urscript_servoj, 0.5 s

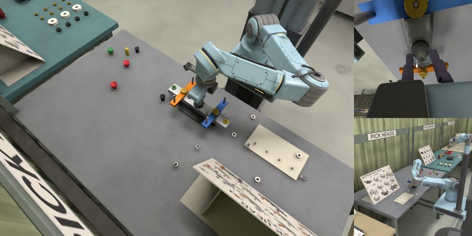R joints -49 79 -107 113 30 124 157, 503 -4 97, 0 -1 -100, 100 4 0, 33. Torso joints 481. Base. Camera 951 228 775, -40 -31 -86, -63 78 1
servoj([-0.8559, 1.3834, -1.8592, 1.9766, 0.5163, 2.1726, 2.7352])
rq_move(140)
set_torso([0.481])
set_base([0.000, 0.000, 0.0000])

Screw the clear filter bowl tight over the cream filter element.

servoj([-0.8526, 1.3945, -1.8655, 1.9755, 0.5160, 2.1858, 2.7634])
rq_move(102)
set_base([0.000, 0.000, 0.0002])
